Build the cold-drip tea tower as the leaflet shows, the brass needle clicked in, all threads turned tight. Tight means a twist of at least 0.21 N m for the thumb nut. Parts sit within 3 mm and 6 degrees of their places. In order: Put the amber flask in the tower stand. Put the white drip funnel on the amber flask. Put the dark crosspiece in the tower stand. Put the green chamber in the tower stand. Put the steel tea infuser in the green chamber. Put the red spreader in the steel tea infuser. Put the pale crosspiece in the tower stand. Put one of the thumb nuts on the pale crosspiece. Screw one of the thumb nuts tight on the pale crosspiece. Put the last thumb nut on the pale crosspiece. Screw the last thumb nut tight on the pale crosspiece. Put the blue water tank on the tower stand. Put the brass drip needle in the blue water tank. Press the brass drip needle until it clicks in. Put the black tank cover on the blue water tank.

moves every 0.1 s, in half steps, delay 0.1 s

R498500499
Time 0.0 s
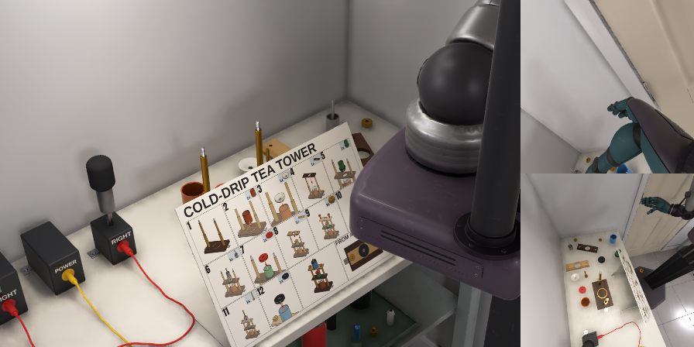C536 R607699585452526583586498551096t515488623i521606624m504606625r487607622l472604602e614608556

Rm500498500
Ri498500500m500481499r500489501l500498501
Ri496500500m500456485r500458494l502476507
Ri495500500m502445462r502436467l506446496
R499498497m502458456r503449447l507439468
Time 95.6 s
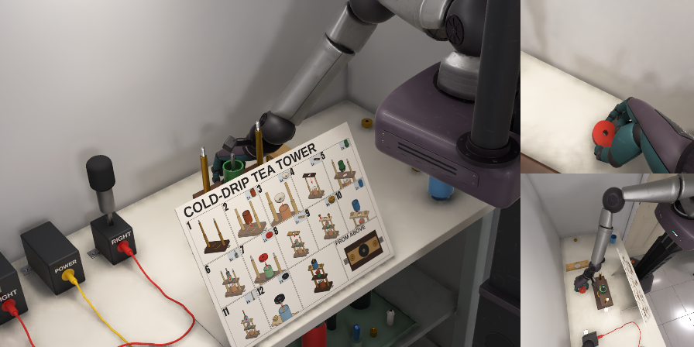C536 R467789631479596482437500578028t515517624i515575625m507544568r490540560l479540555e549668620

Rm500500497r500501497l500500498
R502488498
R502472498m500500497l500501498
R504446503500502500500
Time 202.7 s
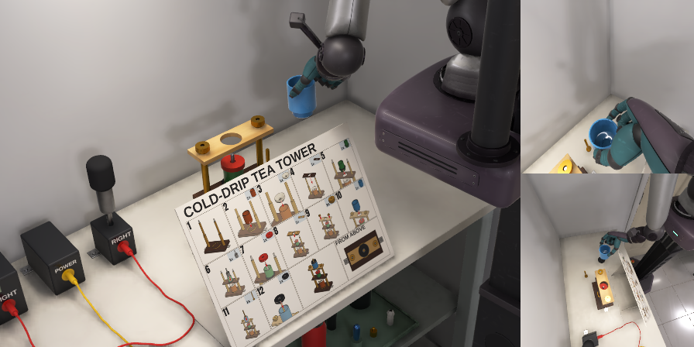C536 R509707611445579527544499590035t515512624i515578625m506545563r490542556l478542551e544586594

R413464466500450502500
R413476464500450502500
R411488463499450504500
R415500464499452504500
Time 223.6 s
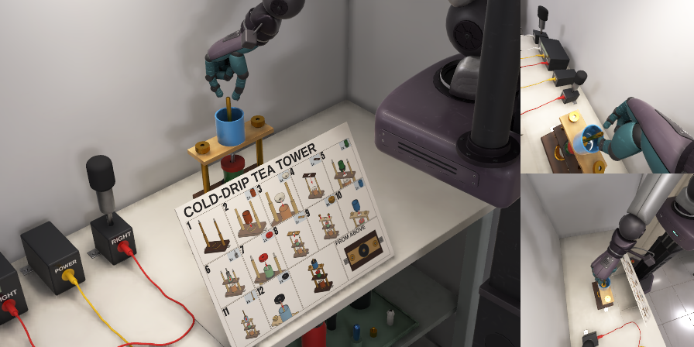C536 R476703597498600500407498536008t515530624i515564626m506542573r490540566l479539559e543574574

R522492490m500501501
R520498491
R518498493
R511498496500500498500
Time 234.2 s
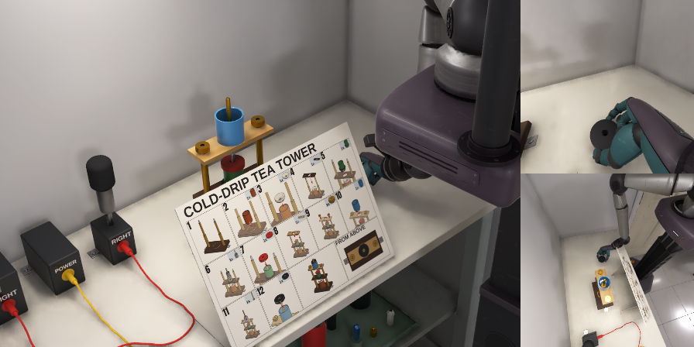C536 R537783626435576501501500600035t515512625i516579625m506544563r490542556l478541551e585665627

R487378494
R477364492498504502500
R464356487498506502500
R456354484498508502500
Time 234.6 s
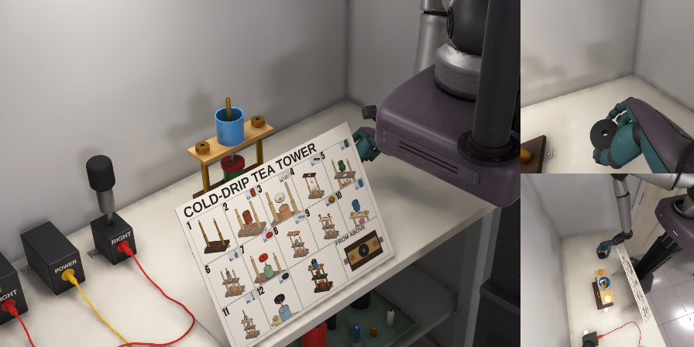C536 R534763625435576502504501600035t515512625i516579625m506545563r490542556l478542551e585647629

R447356478498508502500
R440360473498508500500
R431366467498510500500
R422372461500512500500
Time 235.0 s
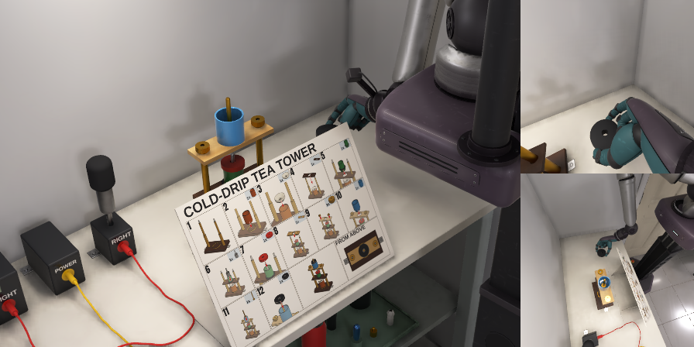C536 R525741622435576504509502600035t515512625i516579625m506545563r490542556l478542551e580627628

R413380456500514500500
R407384451502516500500
R406390446502516500500
R405392444502518500500
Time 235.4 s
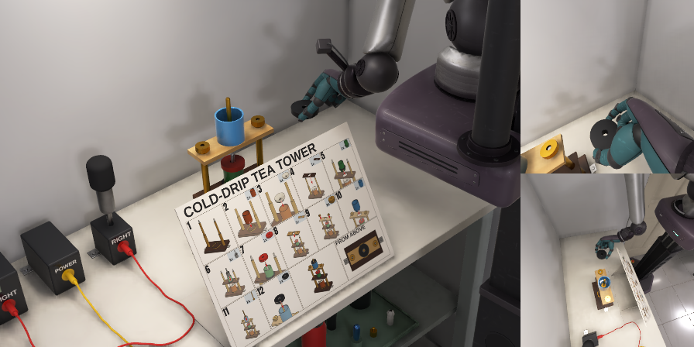C536 R510722615436576510517502599035t515512625i516579625m506545563r490542556l478542551e568612622

R403396442500518500500e429428446
R401398441500518500500e431434443
R399402439500518500500e435444443
R401414441502516500500
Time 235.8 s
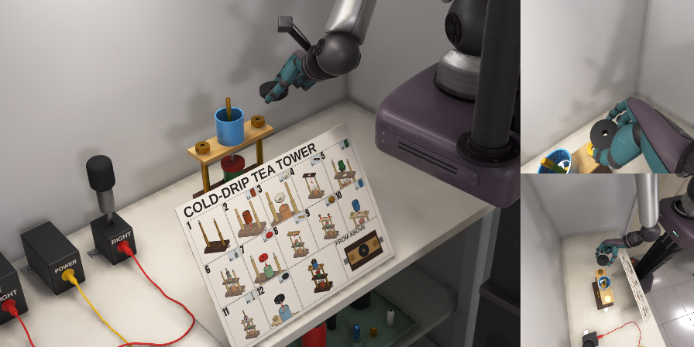C536 R495706607437576517527501596035t515512625i516579625m506545563r490542556l478542551e557601613

R405432442500514500500
R416456448500512500500
R429476456500510500500
R449498468500508500500
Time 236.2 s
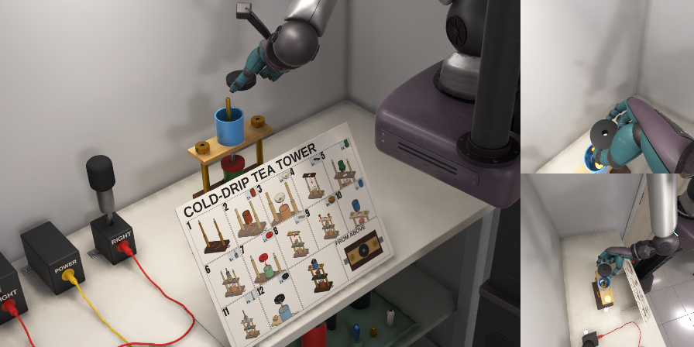C536 R480697599439576521534501594035t515512625i516579625m506545563r490542556l478542551e546598606

R469518480
R486524489
R497520495
hold
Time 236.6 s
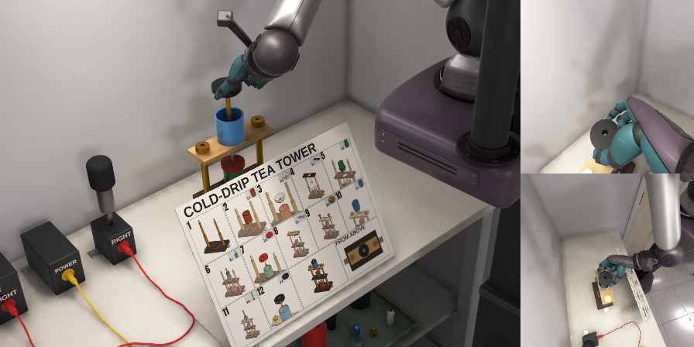C536 R476700596439576523536501593035t515512625i516579625m506545563r490542556l478542551e540602605

hold
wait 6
R506498501
hold
hold
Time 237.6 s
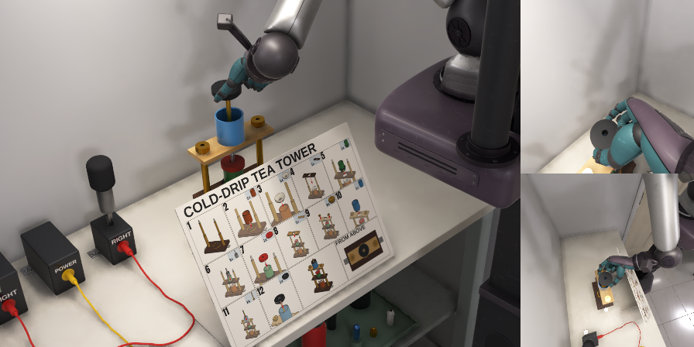C536 R476701596439576523535501594035t515512625i516579625m506545563r490542556l478542551e540602605

hold
hold
R504500501
R504504501
R504508501
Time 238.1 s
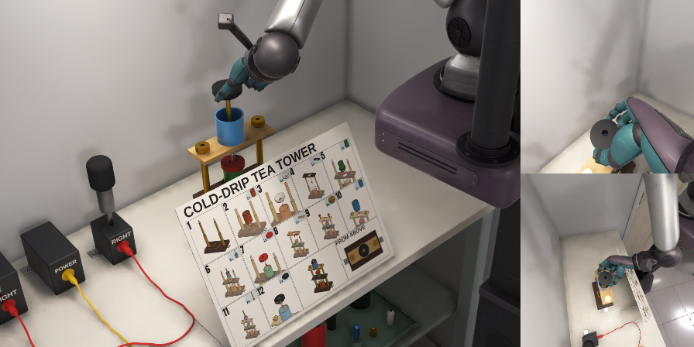C536 R476701596439576523535501594035t515512625i516579625m506545563r490542556l478542551e540602605

R504512501502500500500
R502510500
R502508500
R502506500
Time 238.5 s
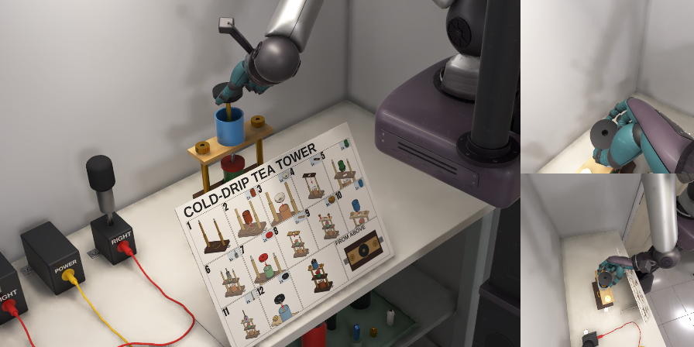C536 R476703596439576523535500594035t515512625i516579625m506545563r490542556l478542551e538604605

R504506501
R504506501
R504508501
R502510500
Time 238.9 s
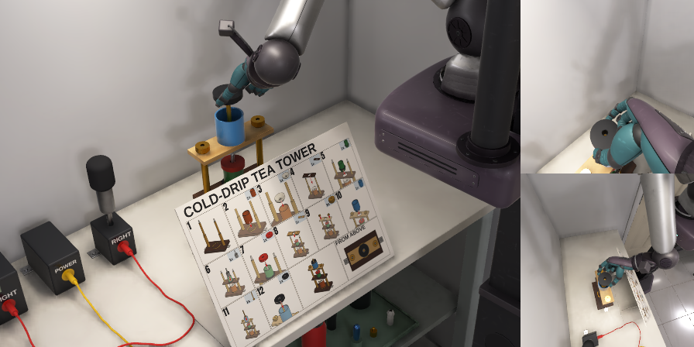C536 R476704597439576523535500594035t515512625i516579625m506545563r490542556l478542551e538604606

R502512498
R502512498e495516507
R502512498
R504512501
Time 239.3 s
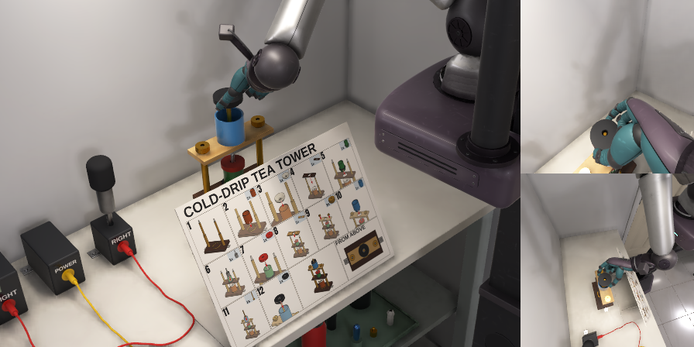C536 R476706596439576523535500594035t515512625i516579625m506545563r490542556l478542551e537607606

R504514501
R504514499
R502514498
R502512498
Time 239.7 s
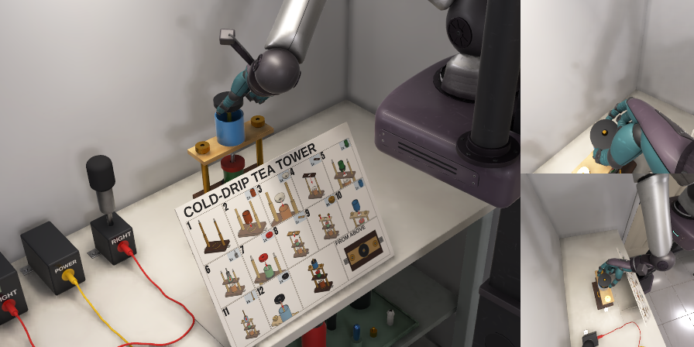C536 R476708596439576523535500594035t515512625i516579625m506545563r490542556l478542551e536609607

R502512500
R504512501
R504512501
R504514501
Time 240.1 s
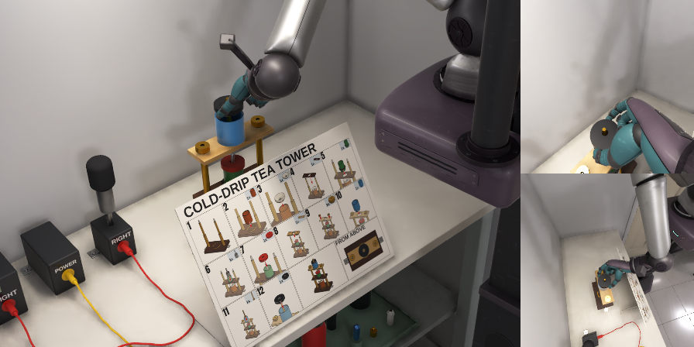C536 R476711597439576523535500594035t515512625i516579625m506545563r490542556l478542551e535610607

R502514500
R502514500
R502512498
R504512499
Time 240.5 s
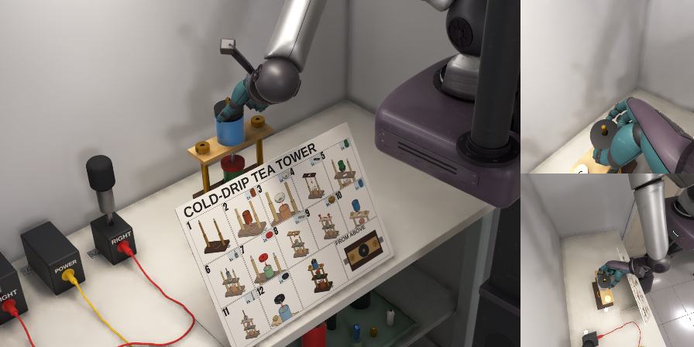C536 R476713597439576523535500593035t515512625i516579625m506545563r490542556l478542551e533612607

R504510499
hold
R502502500
R502502500
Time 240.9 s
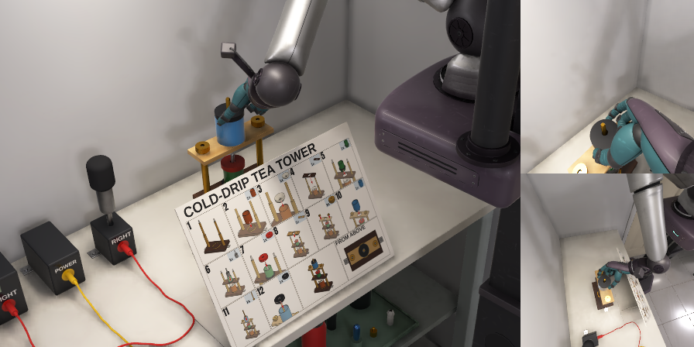C536 R476714597439576523535500594035t516512625i516579625m506545563r490542556l478542551e533613607

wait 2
Rt499508499i500493499
Rt500501500i500499500
Rt500498500i500502500
Rt500496500i500504500
Rt500492500i500509500m500500502r500499501l500499501
Rt499487500i500514500m500499506r500499502l500498504
Rt499492500i500511500r500499506l500499503
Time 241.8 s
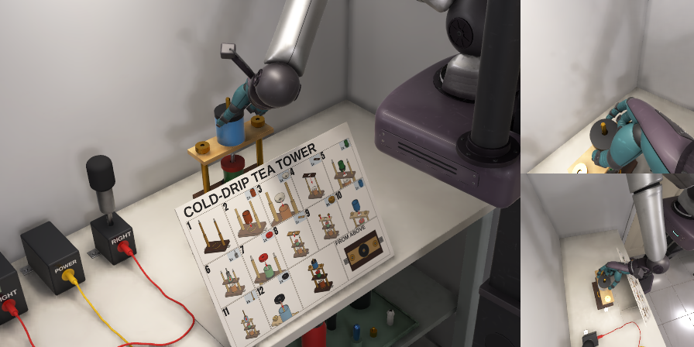C536 R476715597439576523535500594045t516505625i515586625m506545564r490541557l478541552e533614607

Rm500500506r500499505l501499505
Ri500501500m500500506
Rr500500502l501499504
R504490501m500500503r500500502l500500502
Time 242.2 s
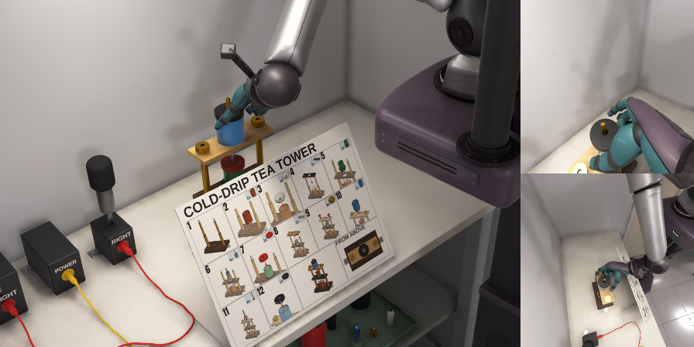C536 R476715597439576523535500594055t515499625i515594625m506544572r490540562l479539557e533614607

R504474501r500500502l500500502
R502454498500504500500r500500502
R502438498500512500500r500500502
R500428498500524500500e512462488
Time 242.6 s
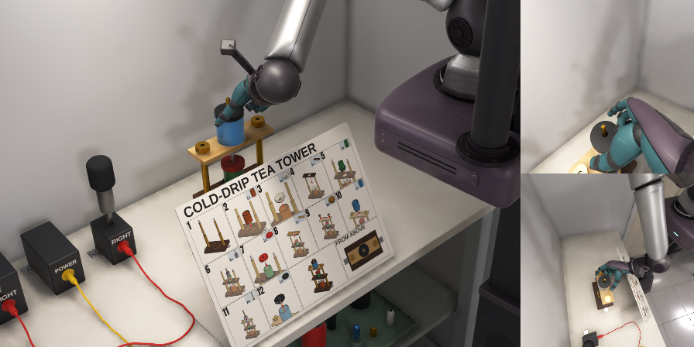C536 R476711597439576524536500593055t515499625i515594625m506544574r490540565l479539559e535609606

R500422498500534500500
R501418496500542500500
R501416494500548500500
R499414494500550500500
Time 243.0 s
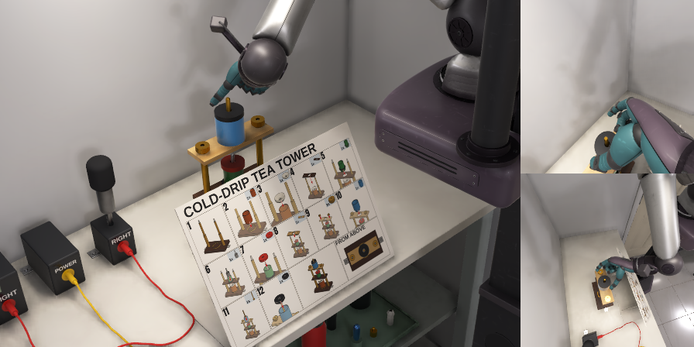C536 R476699597445576534553500585055t515499625i515594625m506544574r490540566l479539559e535604603

R499420494500546500500
R501428496500540500500e494468468
R501444496500532500500e494466466
R501456496500524500500e494470468
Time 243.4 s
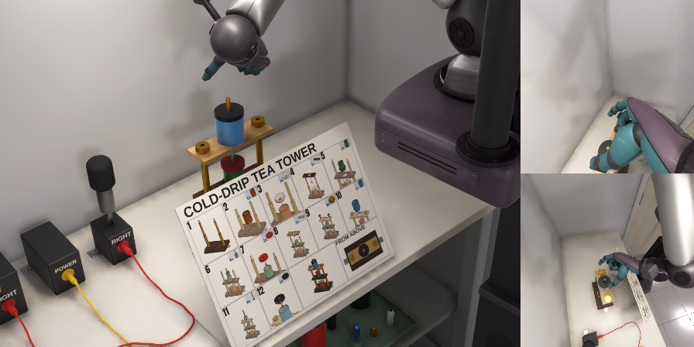C536 R476686597455576547572500570055t515499625i515594625m506544574r490540566l479539559e534599599

R502474498500516500500e496480479
Re498490489
R504494501
hold
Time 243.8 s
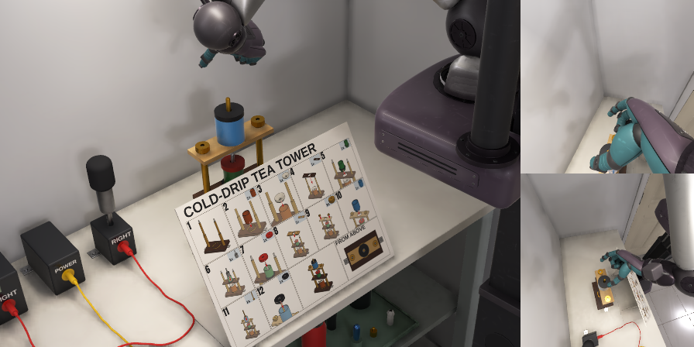C536 R476682596459576550578500563055t515499625i515594625m506544574r490540566l479539559e534596596

hold
hold
hold
hold
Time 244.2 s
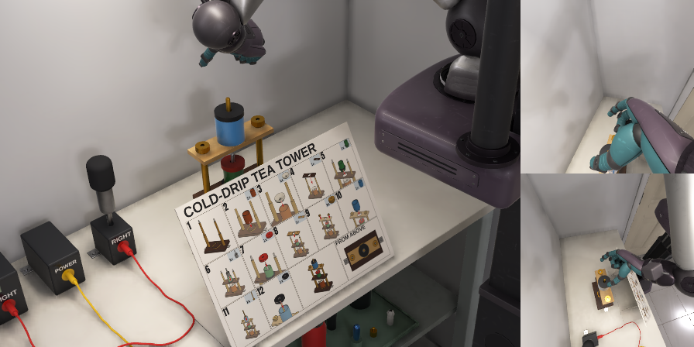C536 R476682596459576551578500563055t515499625i515594625m506544574r490540566l479539559e534596596

hold
hold
hold
hold
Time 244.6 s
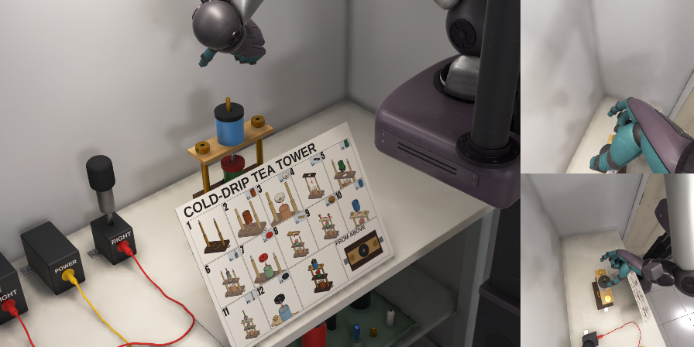C536 R476682596459576551578500563055t515499625i515594625m506544574r490540566l479539559e534596596

done
